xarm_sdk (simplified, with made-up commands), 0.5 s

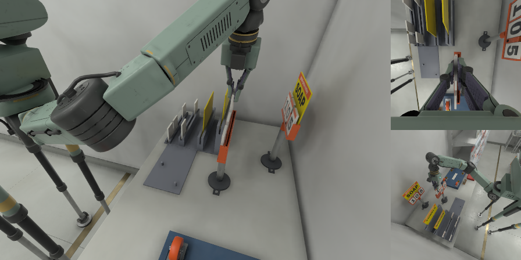R 750 196 328, 1 21 -98, 100 -3 0, 6. Base. Camera 760 -304 562, -19 77 -61, 97 25 2
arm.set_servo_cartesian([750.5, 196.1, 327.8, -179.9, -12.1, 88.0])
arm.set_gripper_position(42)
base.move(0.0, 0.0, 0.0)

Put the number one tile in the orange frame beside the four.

arm.set_servo_cartesian([750.0, 197.0, 319.3, -179.9, -12.1, 88.0])
arm.set_gripper_position(1)
base.move(-0.1, 0.0, 0.0)
